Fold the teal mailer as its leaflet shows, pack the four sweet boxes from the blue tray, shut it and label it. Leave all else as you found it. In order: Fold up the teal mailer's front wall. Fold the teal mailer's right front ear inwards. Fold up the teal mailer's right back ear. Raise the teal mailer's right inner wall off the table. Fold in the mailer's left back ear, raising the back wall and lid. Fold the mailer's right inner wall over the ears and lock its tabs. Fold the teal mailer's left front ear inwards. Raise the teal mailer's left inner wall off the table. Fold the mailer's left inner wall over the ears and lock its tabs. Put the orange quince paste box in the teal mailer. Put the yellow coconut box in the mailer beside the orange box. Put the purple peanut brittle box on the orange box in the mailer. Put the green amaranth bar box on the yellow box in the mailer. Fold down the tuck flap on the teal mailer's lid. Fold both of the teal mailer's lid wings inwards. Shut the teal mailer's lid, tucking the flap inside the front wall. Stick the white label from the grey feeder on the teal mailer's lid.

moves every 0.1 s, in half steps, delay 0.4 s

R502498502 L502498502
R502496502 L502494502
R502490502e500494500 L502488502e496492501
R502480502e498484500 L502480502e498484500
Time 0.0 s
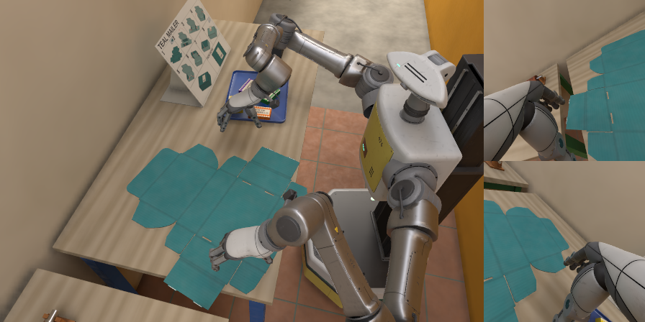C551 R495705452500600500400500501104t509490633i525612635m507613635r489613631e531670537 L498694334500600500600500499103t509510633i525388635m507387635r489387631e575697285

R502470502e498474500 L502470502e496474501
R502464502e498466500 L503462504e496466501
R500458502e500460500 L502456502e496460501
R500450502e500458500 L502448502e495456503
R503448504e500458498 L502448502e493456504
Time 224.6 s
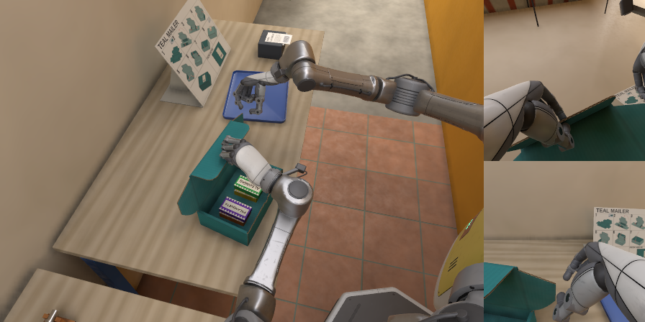C551 R500686451470587460420500560013t516530622i518571624m507547580r489543571e620670446 L488679402438551559547585476000t519457621i518435625m507452572r489456565e502687285

L484544503t499509500i500500499
L481536506t498510500i499495499m500500503r500500502
L479530508t499508500i499492499
L479524508i499493500r500500501
L487514505i499495500m500500501
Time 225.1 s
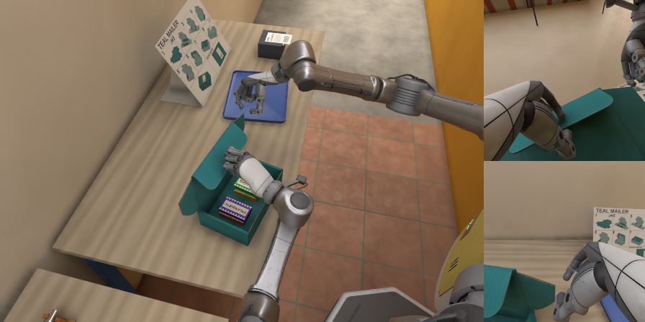C551 R500686451470587460420500560013t516530622i518571624m507547580r489543571e620670446 L488691402437551559547585476013t516469622i518428623m507453578r489457570e505691283

hold
Li500500501
Li500502501
L505496495t501498500i500501501
L523486481t501495500i501505501
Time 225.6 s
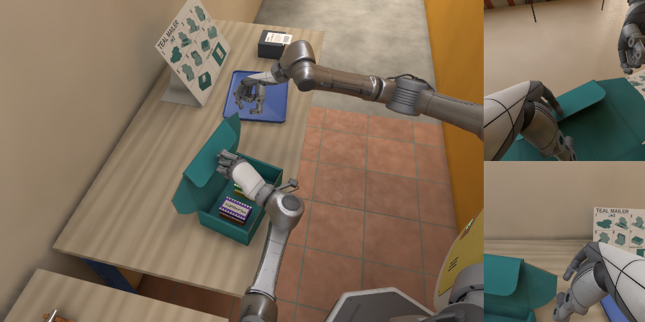C551 R500686451470587460420500560013t516530622i518571624m507547580r489543571e620670446 L484697404437551559547585476025t515477622i517418622m507453580r489457571e506692283

L542476465i501508500e500504482
L555466450501500496500t501496500i501510500e501504473
L555460440500500492500t501496500i500505500e501504467
L532458430498498482500t500499500e497498458
L507460427496498472500t501495499i501505499m500500499r500500499e489490449
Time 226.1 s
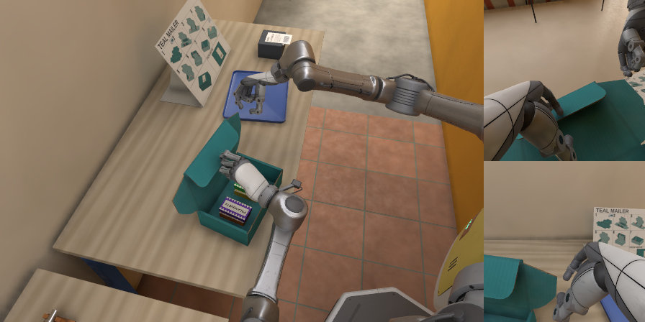C551 R500686451470587460420500560013t516530622i518571624m507547580r489543571e620670446 L487695402438551559547585476021t516474622i517420624m507453580r489457571e506692282

L488468433495500468500t501488497i502512496m500500496r500500497e485480446
L477472437495500466500t500499500i500502500m499500500r500500501e483474446
L473474440495498466500i499497501e483468448
L472474443495498468500m500500502r500500502e481464449
L472472443495498468500m500500501e481460447
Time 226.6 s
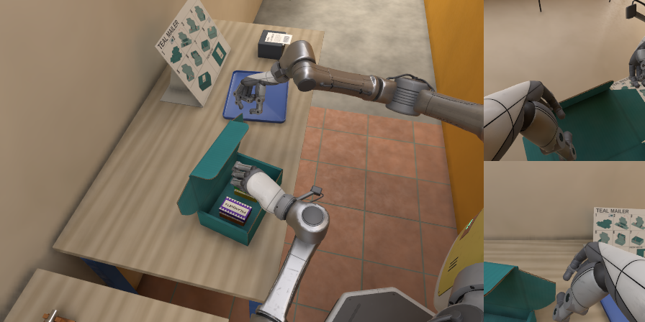C551 R500686451470587460420500560013t516530622i518571624m507547580r489543571e620670446 L496685384447562558561575474011t517469622i518430623m507453579r489457570e505692271

L472474443495498466500e482454444
L468478445495498466500e484448442
L465482448495500468500
L454490456495500468500
L444498465493498467500
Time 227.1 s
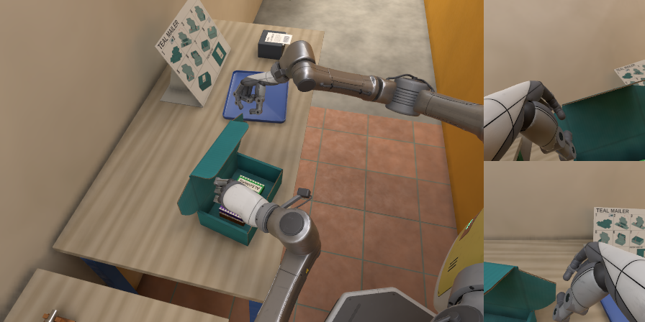C551 R500686451470587460420500560013t516530622i518571624m507547580r489543571e620670446 L489679368470578555581551472011t517469622i518429623m507453580r489457572e500683255

L431508474493498467500
L423514485495500468500
L422520496496500470500
L426522507497498476500
L441522519499498486500e486494532
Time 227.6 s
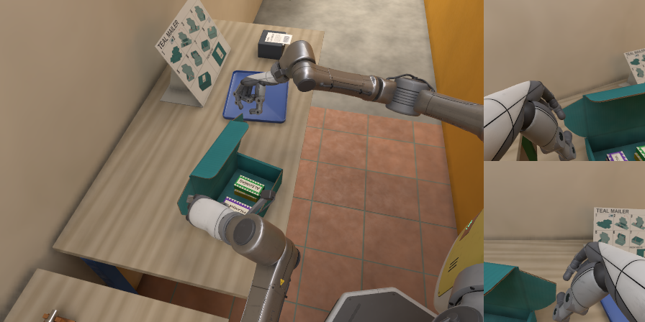C551 R500686451470587460420500560013t516530622i518571624m507547580r489543571e620670446 L477678356496586550593522471011t516469622i518429623m507453580r489457571e497669239

L459522529
L473518528
L483512524
hold
L501500504
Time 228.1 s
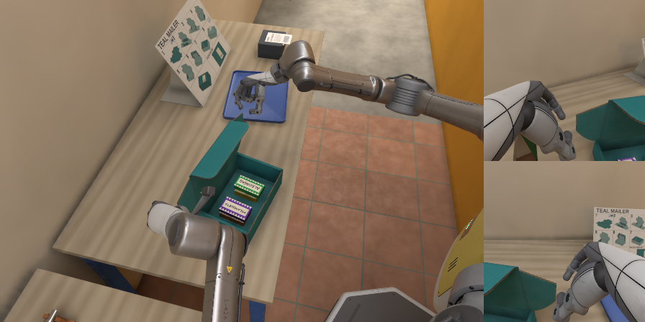C551 R500686451470587460420500560013t516530622i518571624m507547580r489543571e620670446 L458684358515586548596500471011t516469622i518429623m507453580r489457571e494662240

hold
hold
hold
hold
hold
L504498501
